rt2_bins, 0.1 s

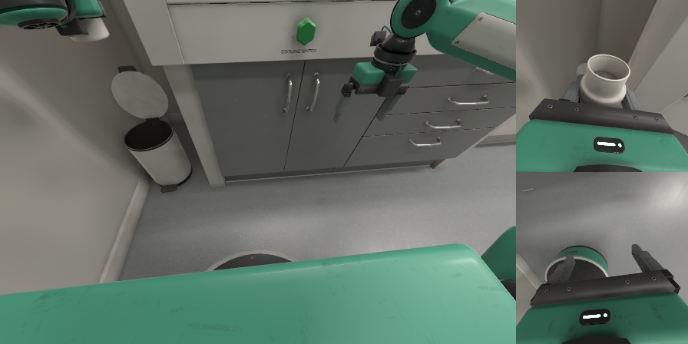R 489 -311 679, 0 0 -100, 0 -100 0, 110. L 623 303 872, 91 31 -27, 32 -95 0, 65. Camera 127 -7 948, 60 -6 -79, -10 -100 0

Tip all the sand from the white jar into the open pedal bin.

0 128 128 128 128 128 128 0 123 108 137 127 129 117 125
